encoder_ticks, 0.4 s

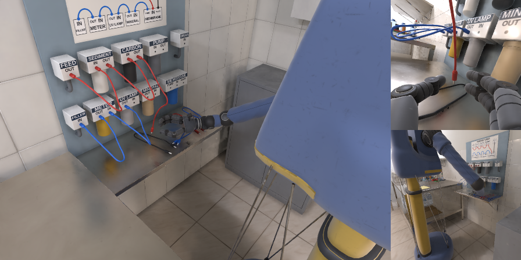R joints 28 35 -65 78 3 28 118, 815 -16 842, 51 86 -2, 84 -49 22, 41, tips 0 -32 176, 15 31 178, -15 31 178. Torso joints 895. Base. Camera -124 678 1644, 58 -58 -57, -69 -73 4
2369,2444,1306,2932,2079,2370,3391,41,0,-32,176,15,31,178,-15,31,178,895,0,0,2048

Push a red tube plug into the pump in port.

2365,2440,1307,2931,2082,2365,3389,40,0,-32,176,15,30,178,-15,31,178,895,0,0,2048
